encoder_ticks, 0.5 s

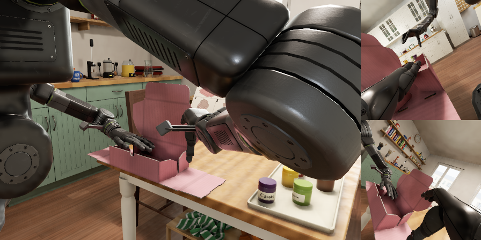R joints -1 65 -38 118 16 6 34, 368 -165 147, 42 50 -76, 55 52 65, 96, tips 15 -12 123, 21 106 124, 4 106 125, -12 107 122, -28 105 102. L joints 42 36 -74 62 138 -58 -103, 402 108 1, -12 -46 -88, -4 89 -46, 28, tips 56 -104 74, 27 -143 96, 5 -150 106, -18 -145 98, -40 -124 84. Torso joints 351. Base. Camera -186 -553 353, 78 58 -22, 60 -80 1
2042,2782,1613,3394,2234,2116,2429,96,15,-12,123,21,106,124,4,106,125,-12,107,122,-28,105,102,2529,2457,1202,2757,3624,1390,880,28,56,-104,74,27,-143,96,5,-150,106,-18,-145,98,-40,-124,84,351,0,0,2048

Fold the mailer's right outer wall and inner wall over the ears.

2255,2806,1375,3131,2069,2576,2565,96,15,-12,123,21,106,124,4,107,125,-12,107,122,-29,104,102,2524,2455,1203,2752,3624,1389,871,28,51,-105,74,27,-144,96,4,-153,102,-18,-145,97,-39,-123,85,351,0,0,2048
